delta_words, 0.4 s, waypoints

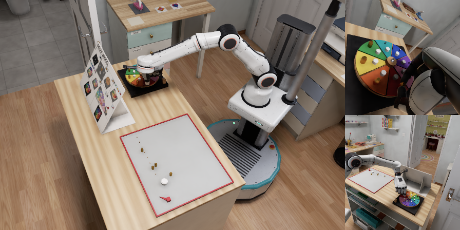R -78 1205 1306, 1 100 6, 18 -6 98, 0, tips 24 50 153, 26 78 156, 9 64 89, -15 61 80, -31 60 73. Base. Camera 1267, 4 75 66, 100 -5 0

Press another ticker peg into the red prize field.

R right 2 down 6 away 1t502511495i502489494m500500500r500500499l501500500
